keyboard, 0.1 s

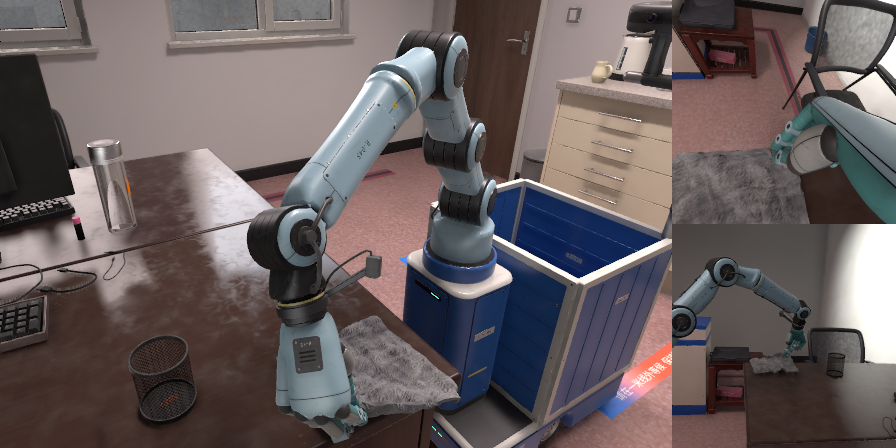R 21 510 435, 28 92 29, -1 30 -95, 0, tips 18 47 148, 29 59 149, 9 58 150, -12 51 67, -26 49 61. Camera 558, 0 45 89, 100 0 0

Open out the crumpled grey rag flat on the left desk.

> a1 f6 s4 i1 q1 l1
